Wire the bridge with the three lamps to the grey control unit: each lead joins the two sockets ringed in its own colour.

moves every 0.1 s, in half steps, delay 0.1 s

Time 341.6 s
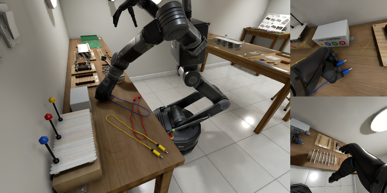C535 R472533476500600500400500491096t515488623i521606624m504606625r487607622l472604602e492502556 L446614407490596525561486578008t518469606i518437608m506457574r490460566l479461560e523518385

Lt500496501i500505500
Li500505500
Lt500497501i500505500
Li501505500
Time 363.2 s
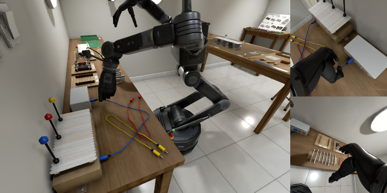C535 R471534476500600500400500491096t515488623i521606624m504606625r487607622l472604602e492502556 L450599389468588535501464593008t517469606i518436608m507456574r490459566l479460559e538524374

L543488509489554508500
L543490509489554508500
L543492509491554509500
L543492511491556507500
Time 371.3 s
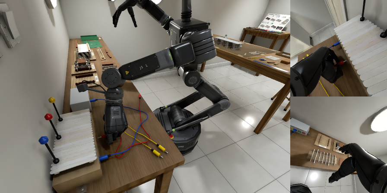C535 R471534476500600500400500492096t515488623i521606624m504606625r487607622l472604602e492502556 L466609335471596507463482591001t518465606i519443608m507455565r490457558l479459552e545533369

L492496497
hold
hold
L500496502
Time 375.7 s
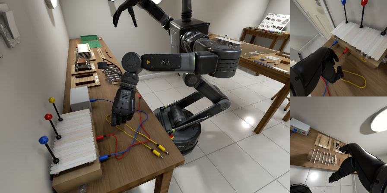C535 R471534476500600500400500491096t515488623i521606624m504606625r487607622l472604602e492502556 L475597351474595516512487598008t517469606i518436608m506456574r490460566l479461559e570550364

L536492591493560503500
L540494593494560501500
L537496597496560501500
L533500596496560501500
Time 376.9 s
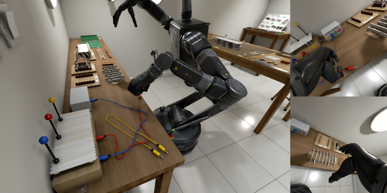C535 R471534476500600500400500491096t515488623i521606624m504606625r487607622l472604602e492502556 L493602401497597523599499516008t517469606i518436608m506456574r490460566l479461560e590581373

L507522521498542502500
L503510509498520502500
hold
L502498502500500500500
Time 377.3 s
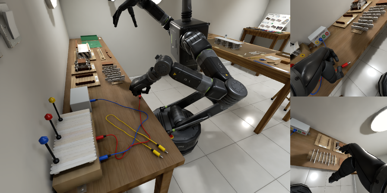C535 R471534476500600500400500491096t515488623i521606624m504606625r487607622l472604602e492502556 L494605403500598522600500497008t517469606i518436608m506456574r490460566l479461560e591582374

hold
hold
L501516508500496500500
L499536516500492498500
L500540514500492498500
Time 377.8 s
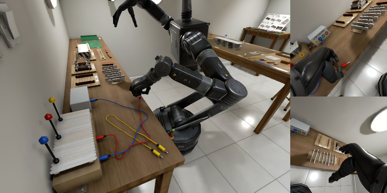C535 R471534476500600500400500491096t515488623i521606624m504606625r487607622l472604602e492502556 L494609405501597522600500499008t517469606i518436608m506456574r490460566l479461560e591583374

L501532508
L501524504
L502518502
L500508502
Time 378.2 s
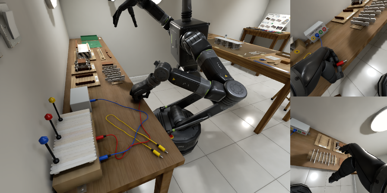C535 R471534476500600500400500491096t515488623i521606624m504606625r487607622l472604602e492502556 L494615406501597523600499501008t517469606i518436608m506456574r490460566l479461560e592584375

L500502502
hold
Lt500497500i500503500
Lt500495500i500505500
hold
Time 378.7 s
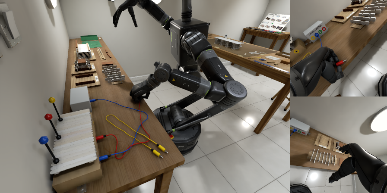C535 R471534476500600500400500491096t515488623i521606624m504606625r487607622l472604602e492502556 L494615406500597522600499501006t517468606i518438608m506456574r490460566l479461560e592584375

Li500505500
Lt500500501i500505500
Lt500501499i500501499
Lt501498498i501503498m500500498r500500498l500499498
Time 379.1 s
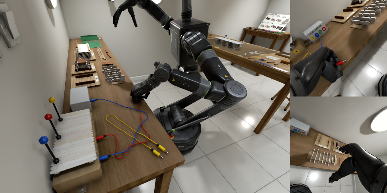C535 R471534476500600500400500491096t515488623i521606624m504606625r487607622l472604602e492502556 L494615406500597522600500501002t517466606i518442608m506456574r490460566l479461560e592584375

Lt501495496i501506496m500500497r500500497l501500497
Lt501494497l501499497
Lt500494498i501507498m500500497r500500497l501499497
L502498502t500495499i501505499m500500497r500500497
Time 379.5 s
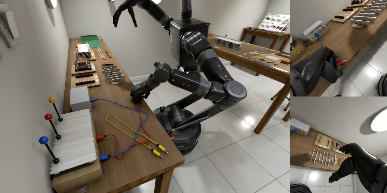C535 R471534476500600500400500491096t515488623i521606624m504606625r487607622l472604602e492502556 L494615406500597522600499501000t518465605i519443606m506456571r490460563l479461557e592584375

Lt500497500i500503500m500500497l500500498
Lt501496499i501503499m500500497r500500497l500500498
Lt501495498i501504498m500500497l500500498
L500492502t501494497i501506497m500500497r500499497l500499498
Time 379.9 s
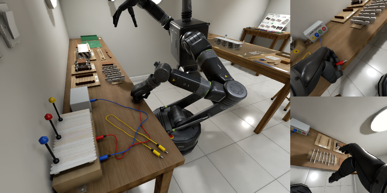C535 R471534476500600500400500491096t515488623i521606624m504606625r487607622l472604602e492502556 L494615406500597522600499501000t518465606i519443607m506456567r490460559l479460553e593584375

L497478504t501493497m500500497l500499498
L489464502502488498500t501495497i501505497r500499498e486482486
L481460503509468495500t500497499i500503499m500499498l500499499e475476482
L473462504513450492500t500498499i500502499m500499499r499499499
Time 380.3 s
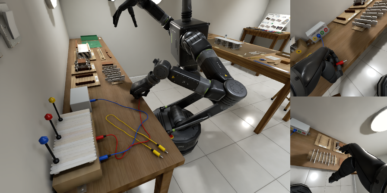C535 R471534476500600500400500491096t515488623i521606624m504606625r487607622l472604602e492502556 L493611406500597524600498507000t518465605i519443607m506456564r490459557l478459552e591583374

L467468503516444490500m500499501r499499500
L461472504516444488500l500500501
L456476507518444489500
L454480507516446490500i501504498
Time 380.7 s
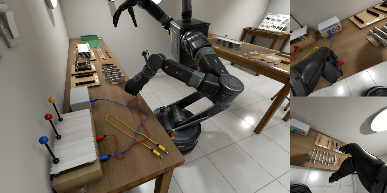C535 R471534476500600500400500492096t515488623i521606624m504606625r487607622l472604602e492502556 L484604407495593535587486547001t518465606i518443608m506455564r490458557l478458552e578570367

L457484505513450492500t501496499m500500499l501500500
L457486503513452492500t501495498i501505497r500499499e429318491
L451488504513450492500i501506497l500500499e415332513
L444492509516446490500i501505497e400370529
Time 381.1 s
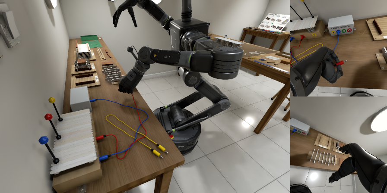C535 R471534476500600500400500491096t515488623i521606624m504606625r487607622l472604602e492502556 L475602408488590541565476572001t518465606i519443607m506455563r490457557l478458552e563536365

L440494509516444490500t500498500i500502499
L440496507518444491500t500497499i500503498
L444500507516444490500
L444502505516444490500t501495497i501505497
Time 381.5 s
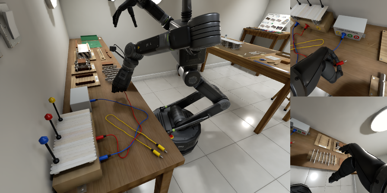C535 R471534476500600500400500491096t515488623i521606624m504606625r487607622l472604602e492502556 L462602410477587545530463588001t517465606i518443607m506455563r490457556l478458551e543521373

L448506506516444490500i501506497
L449508504516444490500t501494497m500500499
L455512503516444490500i501507497
L459514502515446492500t501493498
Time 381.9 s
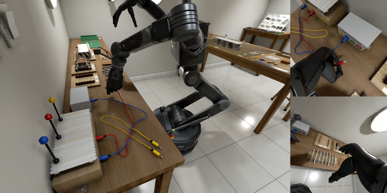C535 R471534476500600500400500491096t515488623i521606624m504606625r487607622l472604602e492502556 L450604410466584543491452587001t518465605i519443607m506455563r490457556l478458551e529518382

L464518498513454492500t501493497
L466520495509466493500i501507496
L480514497505482497500t501494498i501506497
Lt500496499i501505498
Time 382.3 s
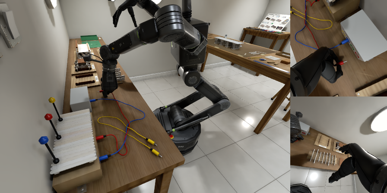C535 R471534476500600500400500491096t515488623i521606624m504606625r487607622l472604602e492502556 L443608409460583539467447578000t518464606i519443608m506455562r490457556l478458551e520520386

Lt500497499i500504499m500500501
Li501504498m500500502r500500501l501500501
Lr500501501
hold
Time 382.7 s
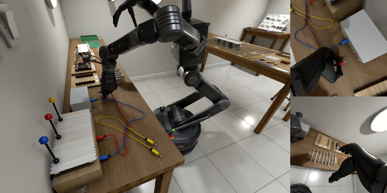C535 R471534476500600500400500491096t515488623i521606624m504606625r487607622l472604602e492502556 L444608409459582539467447578001t517465606i518443608m506455564r490457557l478458552e520520386

hold
hold
L479498493501486496500
L460498486504474490500
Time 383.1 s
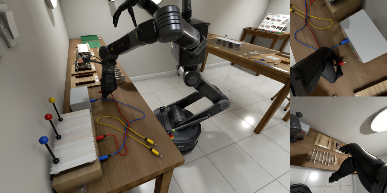C535 R471534476500600500400500491096t515488623i521606624m504606625r487607622l472604602e492502556 L442608409459583538464447577001t517465606i519443608m506455564r490458557l478458552e519520387

L459500488503480492500
L473498492t501496498i501505498
L485496494i501504498
L490496496i500504498
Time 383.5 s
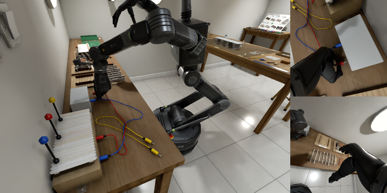C535 R471534476500600500400500492096t515488623i521606624m504606625r487607622l472604602e492502556 L435609406459584536456447572001t517465606i519443608m506455564r490458557l478458552e514523391

L492496499
L494496499
hold
L500498502
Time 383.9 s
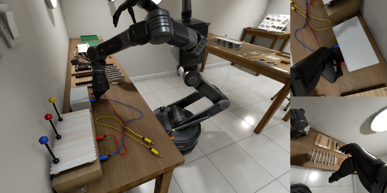C535 R471534476500600500400500491096t515488623i521606624m504606625r487607622l472604602e492502556 L434608406459584536456447573001t517465606i518443608m506455564r490458557l478458552e513523391

hold
hold
L498498502
L496498501t501494497i501507496m500501501r500500501l500501501
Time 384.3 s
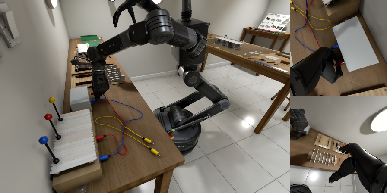C535 R471534476500600500400500491096t515488623i521606624m504606625r487607622l472604602e492502556 L434608406458584536456447573001t517465606i518443608m506455564r490458557l478458552e513523392

L494496501t502490495i502511494
L490494498t502485492i503515491m501500500r500499500
L488494498t503483490i504517489m500499499r500499498l500499499
L488494498t503480488i504518487m500499498
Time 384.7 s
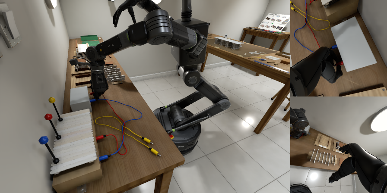C535 R471534476500600500400500491096t515488623i521606624m504606625r487607622l472604602e492502556 L432608405459584536456447572000t516464605i519444608m507455565r490457558l478459553e512524392

L486494498t505479487i505520486
L485494496t505477485i505522484l501500499
L483494493
L483496493i505523483
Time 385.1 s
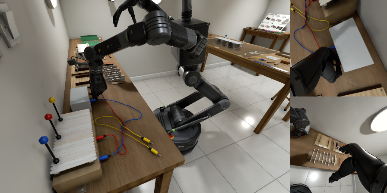C535 R471534476500600500400500491096t515488623i521606624m504606625r487607622l472604602e492502556 L431608405459584536456447572000t515463605i518443608m506455563r490457556l478458551e511524393

L485494496
L486494496
L492496497
L498496498
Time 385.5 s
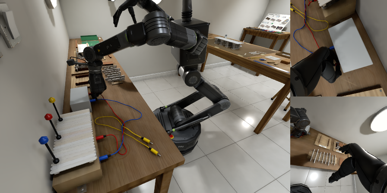C535 R472533476500600500400500491096t515488623i521606624m504606625r487607622l472604602e492502556 L430608405459584536456447572000t514463605i519443608m506455563r490457556l478458551e510525393

L498496500
L498496500
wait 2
Rm500499500
Ri498500500m500485500r500492501l500499501
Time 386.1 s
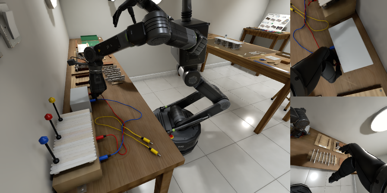C535 R471534476500600500400500491096t515488623i521606624m504606625r487607622l472604602e492502556 L431608405458584536456447573000t515463605i519443608m506455563r490457556l478458551e511525393

Ri496500500m500453485r500462496l502480507
Ri495500500m501445465r502437471l505448498
Rm502458453r502446450l507438471
Ri498500500m502482464r502474451l505459452
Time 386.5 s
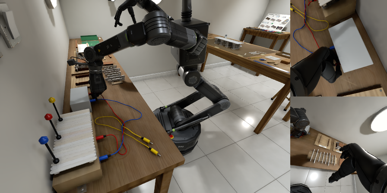C535 R471534476500600500400500491080t515488623i517606624m504561611r487566616l474580609e492502556 L431608405458584536456447573000t515463605i519443608m506455563r490457556l478458551e511525393

Rr501495473l502486462
Rl500500482
Rr501500498
Rt500505501i500495501r500501498 Lt503488493i502513493
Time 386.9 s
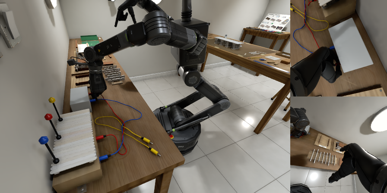C535 R471534476500600500400500491072t515488623i516605624m506543575r490540568l478539561e492502556 L431608405458584536456447573000t515463605i519443608m506455563r490457556l478458551e511525393

Rt500511501i500489501 Lt499500500i500501500
Rt500512501i500489501r500500499 Lt500501500i500499500
Rt500511500i499488496 Lt500502500i499499500
Rt500510494i500487487 Lt501502499i500499499
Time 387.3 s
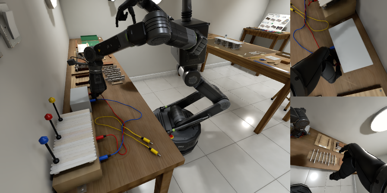C535 R471534476500600500400500491054t515499624i516594625m506543575r490540566l478539560e492502556 L430608404458584536456447572001t514464606i519442609m506455563r490457556l478458551e511525393

Rt500512487i501486483 Lt501503500i500498499
Rt500511483i501489487 Lt502506501i499494499m500501504r500501502l500500502
Rt501509487i501490494 Lt502504501m500502507r500503504l500501503
Rt501511494i501490499 Lt502502501i498495500m500502508r500502506l501503504
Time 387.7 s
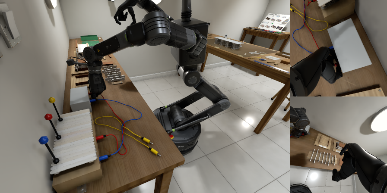C535 R471534476500600500400500491031t516514610i516576608m506543575r490540566l478539560e492502556 L430608405458583536456447573007t516469606i519438607m506456565r490458557l478458552e510525393

Rt501511498i501489500 Li498496500m500500506r500501503l501502505
Rt501512499i501495500 Lm500499504r500500502l500500503
Ri501496500 Lm500500502r500500502l500500503
Ri500498500 Lm500500502
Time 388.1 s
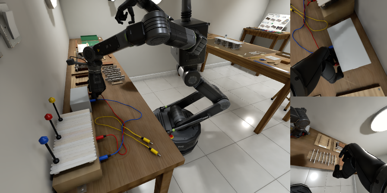C535 R471534476500600500400500492012t517527606i518566608m506543575r490540566l478539560e492502556 L430608405458583536456447573009t517470607i518436607m506457573r490460562l478460557e510525393

Rt499495500i500495499m500500499l501501499 Lr500500502l500500502
Rt500503497i502489495m500500497r500500498l501501498 Li499498501r500500502
Rt500501500i500499500m500501500r499500500l500500499 Li499499501r500500502
Rt501505499i500498499m500501500r500500499 Lr500500502l501500501
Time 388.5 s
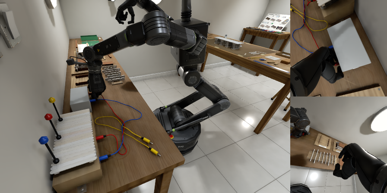C535 R471534476500600500400500492009t517527606i518560606m506543573r490540566l479539559e492502556 L430608405458583536456447573009t517470607i518436607m506457574r490460564l478461559e510525393

Rt501500502i499506503m500500502r500500501l500500501
L509490493
Rt500499501 L516474486
L531458485498500500500
